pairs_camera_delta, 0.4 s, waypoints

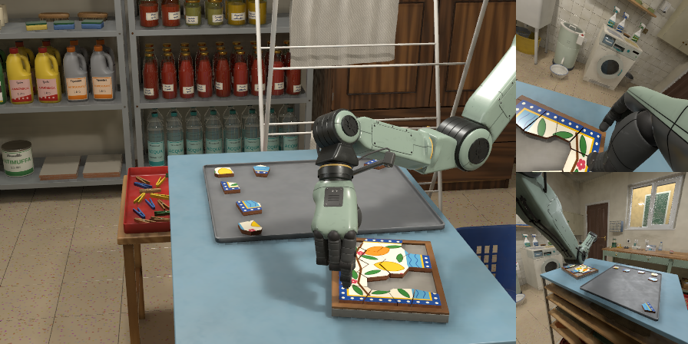R 165 180 1331, 12 93 36, -23 38 -90, 24, tips 20 26 149, 20 87 150, 8 52 90, -13 48 79. Base. Camera 758, 1 -92 -39

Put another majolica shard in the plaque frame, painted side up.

position x=-37 y=-33 z=+76 rotation rx=+0.2 ry=+29.0 rz=+12.3 grip=+3 thumb thumb_x=+0 thumb_y=-2 thumb_z=+0 index index_x=+0 index_y=+1 index_z=+0 middle middle_x=+0 middle_y=+0 middle_z=+0 ring ring_x=+0 ring_y=+0 ring_z=-1 | base forward=+0 left=+0 turn_left=+0.0
